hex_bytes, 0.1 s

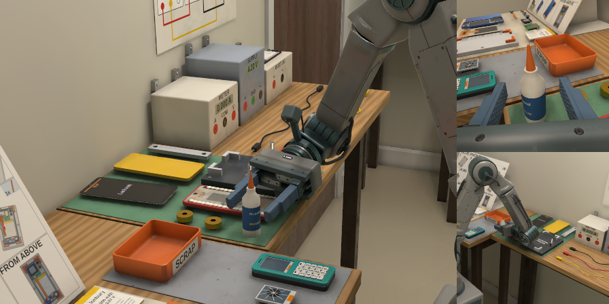R 25 490 991, -61 25 -75, -78 -1 63, 64. Base. Camera 539, -1 37 93, 100 2 0

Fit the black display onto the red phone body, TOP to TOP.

83980A7677F17A675D2F2800800800
